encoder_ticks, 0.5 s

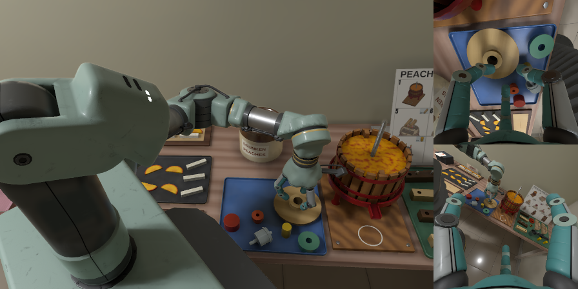R joints 5 62 45 125 -85 97 -132, 341 -319 1214, 47 82 -33, 84 -52 -11, 142, tips 0 -82 147, 71 41 147, -71 41 147. L joints 71 27 -80 98 -146 116 -76, 492 108 878, 0 2 -100, -29 -96 -2, 43, tips 0 30 147, 26 -15 147, -25 -14 146. Torso joints 388. Base. Camera 38 -217 1606, 39 60 -70, 79 -60 -7
2104,2753,2564,3474,1085,3152,545,142,0,-82,147,71,41,147,-71,41,147,2857,2354,1138,3165,391,3363,1179,43,0,30,147,26,-15,147,-25,-14,146,388,0,0,2048

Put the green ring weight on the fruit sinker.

2106,2754,2563,3475,1085,3150,548,142,0,-82,147,71,41,147,-71,41,147,2851,2240,1056,3160,399,3305,1374,43,0,30,147,26,-15,146,-25,-15,146,388,0,0,2048
